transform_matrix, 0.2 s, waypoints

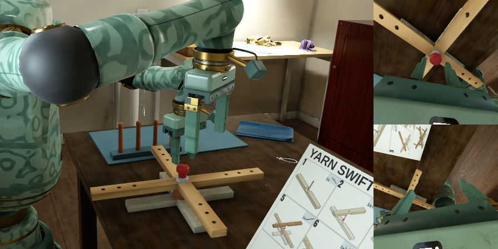R 419 -378 318, 0 -1 -100, -66 -75 1, 110. L 465 -69 134, 1 1 -100, -88 -48 -1, 44. Base. Camera 194 -1034 585, 26 90 -34, 97 -25 5
right matrix: 0.748 -0.664 -0.004 0.419 -0.664 -0.748 -0.006 -0.378 0.001 0.008 -1.000 0.318; gripper: 0.110
left matrix: 0.484 -0.875 0.006 0.465 -0.875 -0.484 0.005 -0.069 -0.002 -0.008 -1.000 0.134; gripper: 0.044
base: 0.000 0.000 0.000

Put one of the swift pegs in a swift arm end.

right matrix: 0.748 -0.664 -0.004 0.419 -0.664 -0.748 -0.005 -0.379 0.000 0.007 -1.000 0.318
left matrix: 0.484 -0.875 0.006 0.465 -0.875 -0.484 0.007 -0.070 -0.003 -0.009 -1.000 0.134
base: 0.001 -0.017 0.000
